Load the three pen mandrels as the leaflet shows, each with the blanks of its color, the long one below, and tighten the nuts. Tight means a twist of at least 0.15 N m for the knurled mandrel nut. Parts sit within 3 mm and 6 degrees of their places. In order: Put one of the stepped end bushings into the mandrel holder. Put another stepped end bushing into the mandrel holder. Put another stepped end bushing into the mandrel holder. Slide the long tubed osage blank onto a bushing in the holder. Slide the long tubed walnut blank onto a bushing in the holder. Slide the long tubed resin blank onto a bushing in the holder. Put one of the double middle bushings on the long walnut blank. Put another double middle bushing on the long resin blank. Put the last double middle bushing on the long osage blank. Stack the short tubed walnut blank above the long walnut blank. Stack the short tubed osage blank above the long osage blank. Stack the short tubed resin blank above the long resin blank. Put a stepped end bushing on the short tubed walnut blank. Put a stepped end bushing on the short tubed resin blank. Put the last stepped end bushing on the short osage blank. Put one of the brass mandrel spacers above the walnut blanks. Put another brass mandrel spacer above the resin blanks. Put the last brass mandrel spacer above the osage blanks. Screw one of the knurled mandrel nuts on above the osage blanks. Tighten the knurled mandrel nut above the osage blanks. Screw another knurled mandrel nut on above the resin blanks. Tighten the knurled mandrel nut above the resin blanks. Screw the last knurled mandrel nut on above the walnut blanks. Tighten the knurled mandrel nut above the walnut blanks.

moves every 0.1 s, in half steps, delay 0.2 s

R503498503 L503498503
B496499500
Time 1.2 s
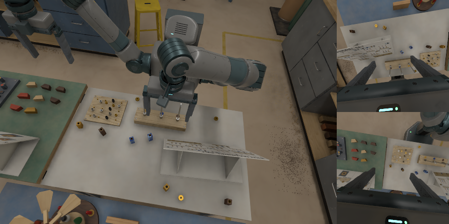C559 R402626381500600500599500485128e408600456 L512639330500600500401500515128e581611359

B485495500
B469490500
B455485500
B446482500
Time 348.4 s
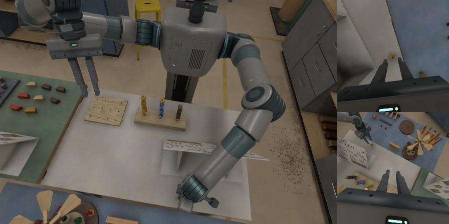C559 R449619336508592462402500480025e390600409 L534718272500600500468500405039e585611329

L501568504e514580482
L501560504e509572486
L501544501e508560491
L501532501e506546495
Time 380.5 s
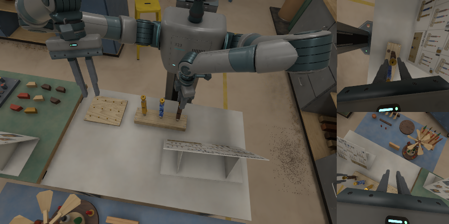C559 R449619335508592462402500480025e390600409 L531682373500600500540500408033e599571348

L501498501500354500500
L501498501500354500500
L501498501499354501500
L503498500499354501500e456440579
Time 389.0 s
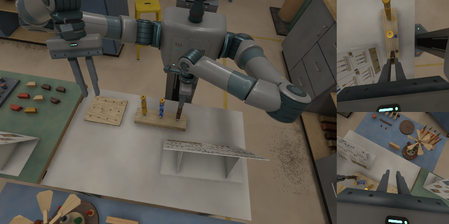C559 R449619336508592462402500480025e390600409 L531679373500600500510500600014e603608329

L503492503
hold
hold
hold
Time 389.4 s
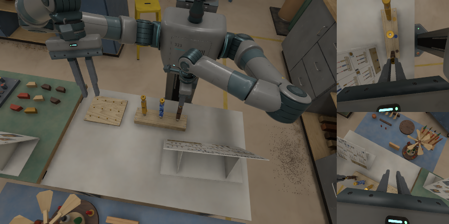C559 R449618335508592462402500480025e390600409 L531678373500600500510500599014e603608329

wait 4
L503500500
hold
hold
hold
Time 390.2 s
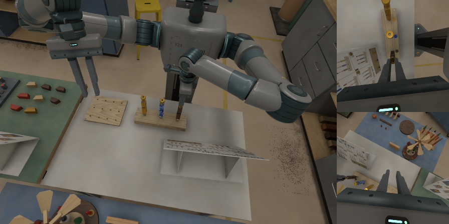C559 R449619335508592462402500480025e390600409 L531678372500600500510500599014e603608329

hold
R503498503 L507480505500500500531e507486505
L514458506e516472509
L532430512e537452518
L551414519e558444523
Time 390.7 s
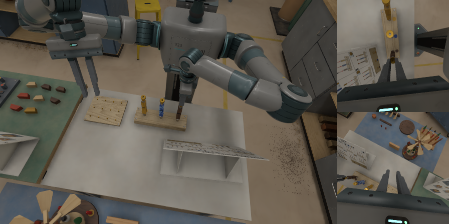C559 R449619335508592462402500480025e390600409 L531676373500600500510500599045e604606329

L571404526e573442529
L581404528e582444532
L581408528e582450535
L575416524e576458534
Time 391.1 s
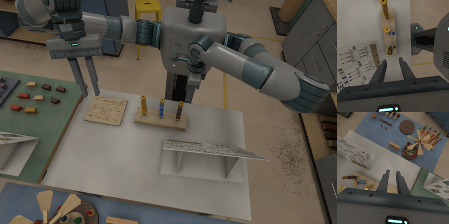C559 R449618336508592462402500480025e390600409 L540662376500600500510500599045e614596334

L561432521e563468529
L546448516
L529468512
hold
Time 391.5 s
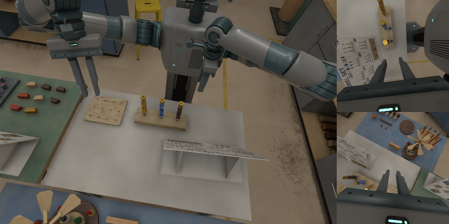C559 R449618336508592462402500480025e390600409 L550650379499600500511500599045e625590339

hold
hold
hold
hold
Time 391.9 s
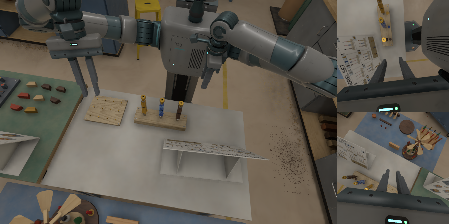C559 R449619335508592462402500480025e390600409 L552648379500600500511500599045e626589340

hold
hold
hold
hold
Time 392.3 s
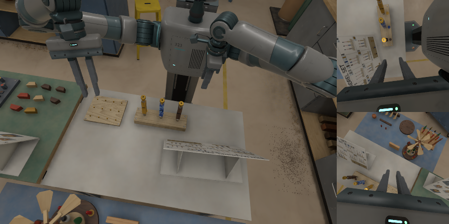C559 R449619335508592462402500480025e390600409 L552648379500600500511500599045e626589340

hold
hold
hold
hold
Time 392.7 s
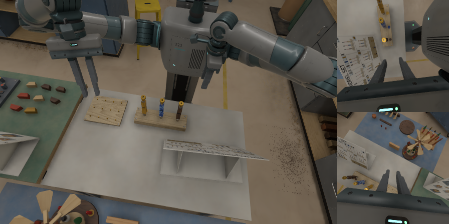C559 R449619335508592462402500480025e390600409 L552648379500600500511500599045e626589340

done
